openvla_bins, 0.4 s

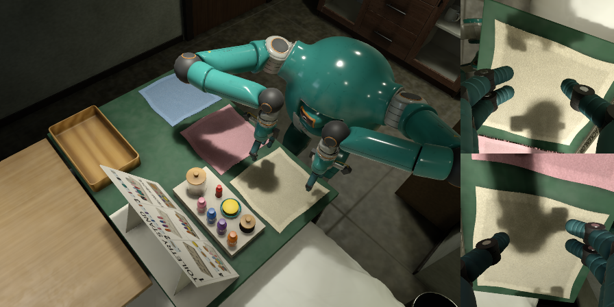R 103 -12 1167, -5 58 81, 57 -65 50, 59, tips 0 -38 146, 12 37 147, -12 38 147. L 268 85 1109, -5 58 81, -55 66 -51, 49, tips 0 34 146, 12 -32 147, -12 -32 147. Base. Camera 1057, 5 -58 -81

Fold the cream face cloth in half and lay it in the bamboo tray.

128 128 128 128 128 128 120 128 128 128 128 128 128 128 128 128 128 128 128 128 128 128 101 128 128 128 128 128 128 128 128 128 131 143 117
